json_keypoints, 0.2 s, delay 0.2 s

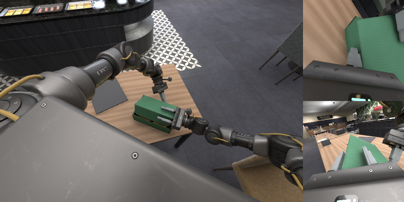R 396 107 153, -7 100 -5, 100 8 6, 53. L 529 136 67, -48 -58 -65, -88 27 40, 0. Base. Head 26 58. Camera 112 30 748, 48 23 -85, 44 -90 0
{"right": {"points": [405.0, -12.7, 159.5, 359.8, 104.1, 151.3, 432.6, 109.6, 155.6]}, "left": {"points": [586.4, 206.1, 145.8, 520.0, 138.8, 71.3, 537.5, 133.3, 63.3]}, "base": [0.0, 0.0, 0.000], "head": [0.453, 1.014]}

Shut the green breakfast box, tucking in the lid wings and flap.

{"right": {"points": [408.4, -11.7, 158.6, 364.2, 105.1, 148.5, 435.8, 110.5, 155.9]}, "left": {"points": [585.8, 206.0, 144.5, 519.1, 138.5, 70.4, 536.6, 133.0, 62.3]}}
